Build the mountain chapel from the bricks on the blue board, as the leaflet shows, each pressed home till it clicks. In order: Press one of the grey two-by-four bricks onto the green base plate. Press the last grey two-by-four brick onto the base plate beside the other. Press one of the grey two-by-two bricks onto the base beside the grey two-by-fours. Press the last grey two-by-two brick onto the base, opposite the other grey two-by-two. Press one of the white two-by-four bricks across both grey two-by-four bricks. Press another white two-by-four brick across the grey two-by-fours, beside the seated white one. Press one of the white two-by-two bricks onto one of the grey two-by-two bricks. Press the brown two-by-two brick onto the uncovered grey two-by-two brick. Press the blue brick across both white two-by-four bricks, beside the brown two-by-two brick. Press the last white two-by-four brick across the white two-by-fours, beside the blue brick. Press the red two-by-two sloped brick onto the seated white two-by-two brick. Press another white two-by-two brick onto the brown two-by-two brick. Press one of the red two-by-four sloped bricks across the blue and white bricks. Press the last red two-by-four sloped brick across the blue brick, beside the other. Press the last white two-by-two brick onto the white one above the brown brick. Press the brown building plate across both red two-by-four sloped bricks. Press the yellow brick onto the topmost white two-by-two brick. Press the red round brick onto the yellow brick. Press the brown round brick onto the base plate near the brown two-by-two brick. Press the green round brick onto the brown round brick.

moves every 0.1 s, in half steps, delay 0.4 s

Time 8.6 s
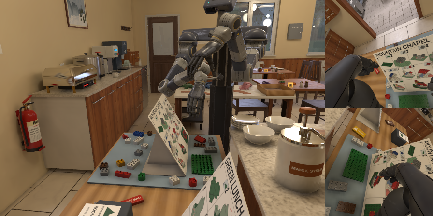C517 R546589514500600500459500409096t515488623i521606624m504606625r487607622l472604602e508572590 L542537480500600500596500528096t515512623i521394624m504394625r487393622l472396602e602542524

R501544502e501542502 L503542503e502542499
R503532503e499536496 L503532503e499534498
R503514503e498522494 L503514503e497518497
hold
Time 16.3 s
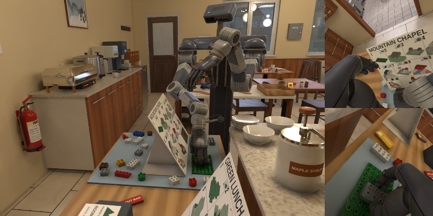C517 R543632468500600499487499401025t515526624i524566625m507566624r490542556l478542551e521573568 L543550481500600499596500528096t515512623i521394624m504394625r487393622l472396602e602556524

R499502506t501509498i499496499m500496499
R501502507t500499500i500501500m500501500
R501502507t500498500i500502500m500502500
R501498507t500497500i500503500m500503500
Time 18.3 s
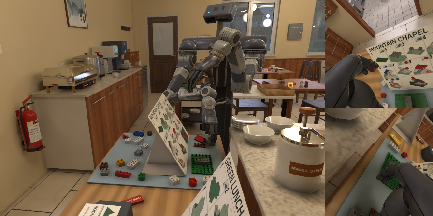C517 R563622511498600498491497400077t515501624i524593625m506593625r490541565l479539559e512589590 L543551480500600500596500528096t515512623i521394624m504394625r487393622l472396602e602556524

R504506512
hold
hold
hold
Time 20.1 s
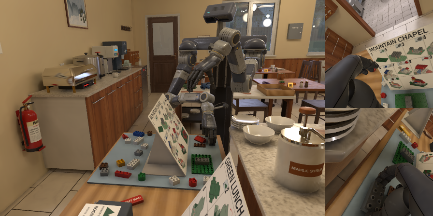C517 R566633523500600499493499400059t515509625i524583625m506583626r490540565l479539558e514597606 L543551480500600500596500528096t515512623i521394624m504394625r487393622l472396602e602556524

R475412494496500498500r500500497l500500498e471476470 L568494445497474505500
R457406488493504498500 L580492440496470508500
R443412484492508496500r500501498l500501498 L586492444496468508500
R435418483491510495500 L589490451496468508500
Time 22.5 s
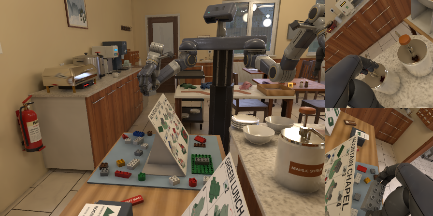C517 R481561516504599491444495417058t515510625i524583626m507583625r490543556l478542551e482564599 L641533434500600500511500599096t515512623i521394624m504394625r487393622l472396602e644541509

R435516512503512503500
R455512508
R475508504500504503500
R490504503 L503500503
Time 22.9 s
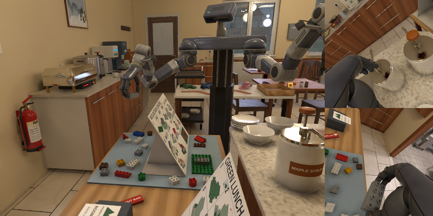C517 R459565520501600498435500424058t515510625i524583626m507583625r490543556l478542551e479561604 L645533434500600500507500600096t515512623i521394624m504394625r487393622l472396602e645540509

R500500503
R503498503500500500500
hold
hold
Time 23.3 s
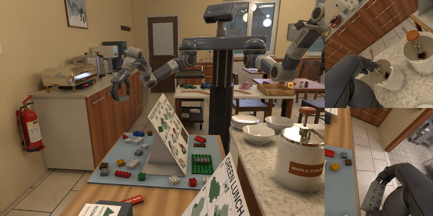C517 R447568522500600500431499428058t515510625i524583626m507583625r490543556l478542551e478561605 L645533434500600500507500600096t515512623i521394624m504394625r487393622l472396602e645540509

hold
R501502502 L500502503
R501516502e500514497 L501516502e497514500
R501532502e500532497 L501532502e497532500
R501544502e500544497 L500546503e500544500
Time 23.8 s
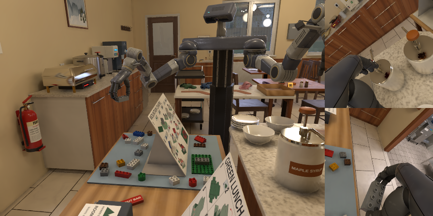C517 R447568522500600500431499428058t515510625i524583626m507583625r490543556l478542551e478561605 L645534434500600500507500600096t515512623i521394624m504394625r487393622l472396602e645541509

R501550502e502546499 L500550503e500548500
R501546502e502544499 L501546502e498546501
R500540503e500540497 L503540503e497540500
R501532504e499536496 L501532504e499534498
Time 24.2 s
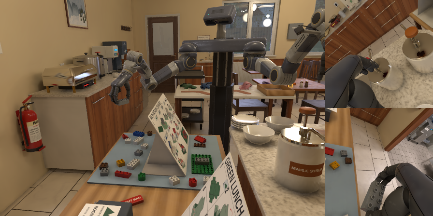C517 R447574522500600500431499428058t515510625i524583626m507583625r490543556l478542551e479565606 L645539434500600500507500600096t515512623i521394624m504394625r487393622l472396602e645545509

R503520503e498524494 L500518503e500520497
R501504502 L501504502
hold
hold
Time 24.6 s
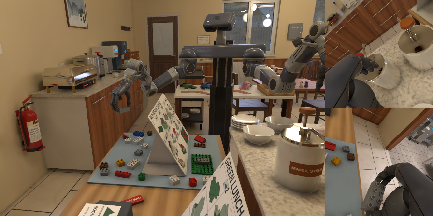C517 R447585522500600500431500428058t515510625i524583626m507583625r490543556l478542551e479577606 L645550434500600500507500600096t515512623i521394624m504394625r487393622l472396602e645557509

hold
hold
B500499501
B499496503
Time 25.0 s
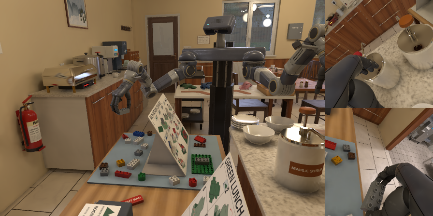C517 R447585522500600500431499428058t515510625i524583626m507583625r490543556l478542551e478578606 L645551434500600500507500600096t515512623i521394624m504394625r487393622l472396602e645558509

B498491506
B497487508
B496482511
B495478514
B494473518
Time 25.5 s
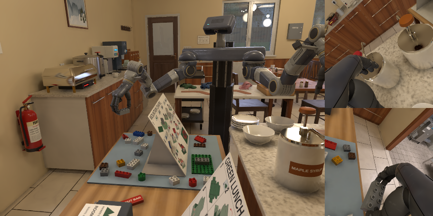C517 R447586522500600500431499428058t515510625i524583626m507583625r490543556l478542551e478578606 L645551434500600500507500600096t515512623i521394624m504394625r487393622l472396602e645558510

B493469521
B492465523
B492462525
B491458528
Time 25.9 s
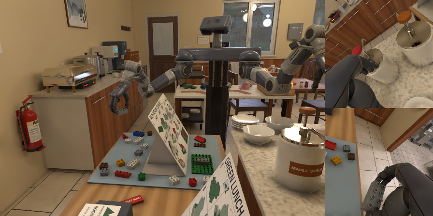C517 R445585521500600500433499425058t515510625i524583626m507583625r490543556l478542551e472578606 L645551440500600500503500600096t515512623i521394624m504394625r487393622l472396602e643558516

B490454530
B489450532
B489447535
B489444537
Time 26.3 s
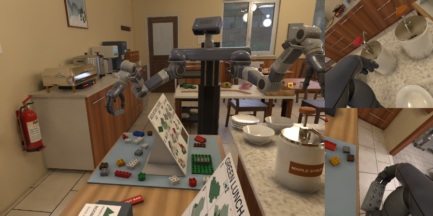C517 R440585520500600500439499421058t515510625i524583626m507583625r490543556l478542551e461578606 L645551453500600500496500600096t515512623i521394624m504394625r487393622l472396602e637558528

B488441538
B487439540
B487437542
B487434543
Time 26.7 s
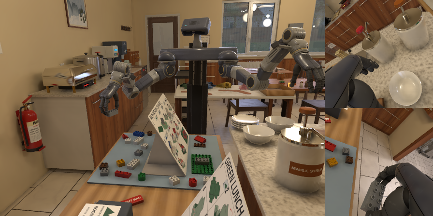C517 R432585517500600500447499415058t515510625i524583626m507583625r490543556l478542551e445578605 L644551471500600500486500599096t515512623i521394624m504394625r487393622l472396602e628558545

B487432544
B487431545
B486430546
B486429547
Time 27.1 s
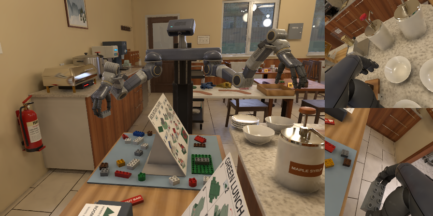C517 R424586512500600500458499409058t515510625i524583626m507583625r490543556l478542551e426578601 L639551493500600500474500597096t515512623i521394624m504394625r487393622l472396602e615558565

B486428547
B486428547
B486428547
B486428547
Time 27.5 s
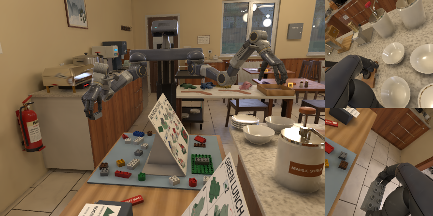C517 R415586506500600500471499404058t515510625i524583626m507583625r490543556l478542551e404578594 L631551517500600500461500592096t515512623i521394624m504394625r487393622l472396602e597558584

B486428547
B486429546
B486431545
B486432545
